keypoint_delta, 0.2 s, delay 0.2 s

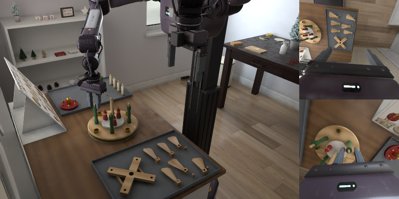R -240 615 1010, -1 100 -4, -90 0 43, 32. L 105 293 687, 0 100 0, 56 0 -83, 110. Base. Camera 747, 1 50 87, 100 -2 0

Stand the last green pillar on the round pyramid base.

R494471567505501501496501504 L500500501 B500500500
